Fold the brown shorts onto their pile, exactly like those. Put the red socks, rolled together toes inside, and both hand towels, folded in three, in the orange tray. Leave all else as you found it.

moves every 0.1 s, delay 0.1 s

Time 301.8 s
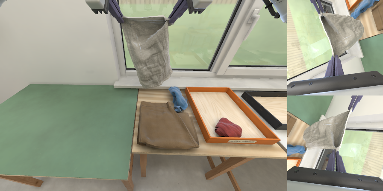C541 R527514391474562575480421558004e583516294 L472513391521561576483579441003e412508292 E500541

R498500500 B500500557
R499500500 L499500499 B500500565
B500500570
L499500500500499500500 B500500572
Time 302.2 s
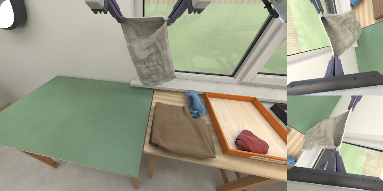C541 R526514391474562574480421558004e582516294 L472513391522561576483579441003e412508292 E500541

R499499500500499500500 L499500500 B500500571
B500500568
B500500562
R501500499 B500500553
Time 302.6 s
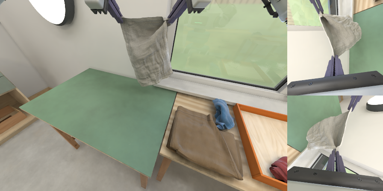C541 R526513391474562574480421559004e582515294 L471514391521561576483579441003e412508292 E500541

R502500499 L502500500 B500500542
B500500530
R502500500 L502500500 B500500517
R503500500 L502500500
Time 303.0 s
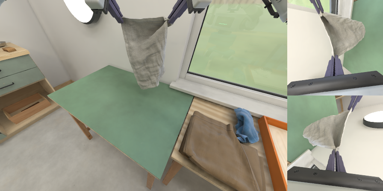C541 R526513391474562574480421558004e583516294 L472514391521561576483579441003e412508292 E500541

R502500500
hold
hold
R499500500500500499500
